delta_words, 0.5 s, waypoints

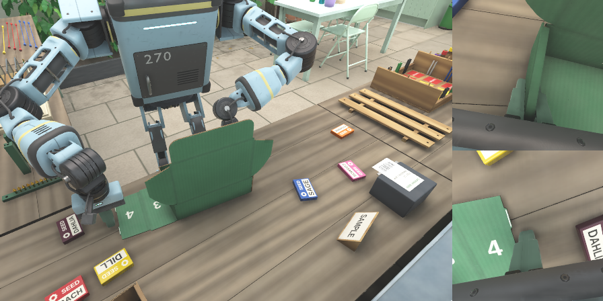R -321 622 412, -1 100 -1, -90 -1 -44, 0. L 45 609 585, 24 83 -51, -90 -1 -44, 9. Base. Camera 634, 0 66 75, 100 0 0

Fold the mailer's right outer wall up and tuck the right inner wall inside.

R right 10 up 6 away 10 cw 1 tipright 1 open 1 L right 2 down 7 tipaway 0 close 3 B500500500
